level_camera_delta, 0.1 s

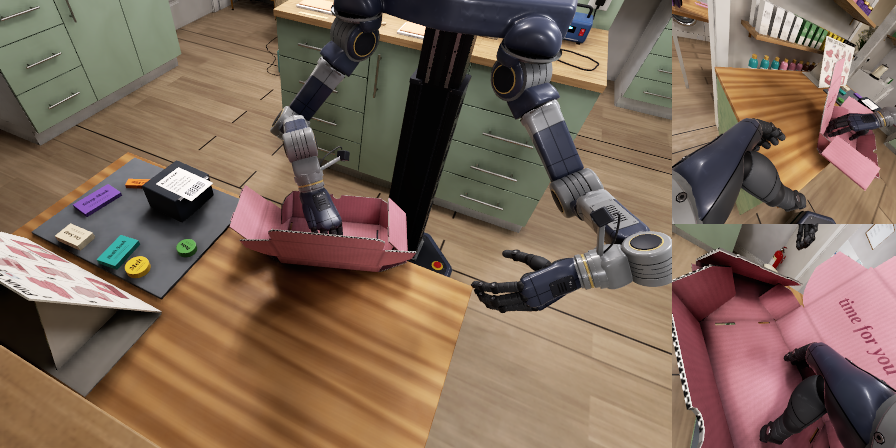R 3 734 625, -5 100 -6, 52 -3 -85, 96, tips 15 -11 122, 21 104 125, 3 107 125, -12 106 121, -28 105 102. L 326 607 453, -50 57 66, 71 -17 69, 84, tips 15 3 125, 21 -96 125, 4 -97 125, -13 -97 121, -28 -96 107. Base. Camera 1609, 3 73 68, 100 -4 0

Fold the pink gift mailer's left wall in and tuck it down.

R521506490501510500500t505503501i500502500m501501500r499501500l500499501 L500501499500500500499t500500499i500500500m500501500r500500500l500498500 B500500500
